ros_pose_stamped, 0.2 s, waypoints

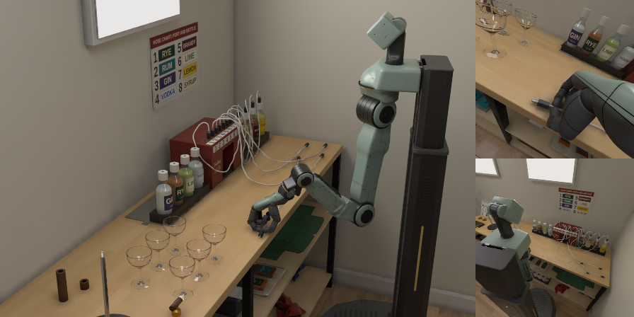R 461 261 -3, 5 27 -96, 99 -15 1, 0, tips 23 44 128, 26 63 131, 8 51 83, -13 49 73. Base. Camera 155 2368 1125, 17 -91 -37, -98 -19 0
pose: {position: {x: 0.4610, y: 0.2611, z: -0.0032}, orientation: {x: -0.750, y: -0.647, z: -0.106, w: 0.088}}
gripper: {position: 0.0000}
thumb: {thumb_x: 0.0231, thumb_y: 0.0442, thumb_z: 0.1280}
index: {index_x: 0.0259, index_y: 0.0630, index_z: 0.1306}
middle: {middle_x: 0.0084, middle_y: 0.0514, middle_z: 0.0825}
ring: {ring_x: -0.0133, ring_y: 0.0487, ring_z: 0.0729}
base: {forward: 0.0000, left: 0.0000, turn_left: 0.000}

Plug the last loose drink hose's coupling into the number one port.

pose: {position: {x: 0.4617, y: 0.2614, z: -0.0040}, orientation: {x: -0.750, y: -0.647, z: -0.105, w: 0.086}}
gripper: {position: 0.0002}
thumb: {thumb_x: 0.0233, thumb_y: 0.0510, thumb_z: 0.1252}
index: {index_x: 0.0268, index_y: 0.0562, index_z: 0.1270}
middle: {middle_x: 0.0084, middle_y: 0.0514, middle_z: 0.0785}
ring: {ring_x: -0.0133, ring_y: 0.0498, ring_z: 0.0699}
base: {forward: 0.0001, left: 0.0000, turn_left: 0.000}
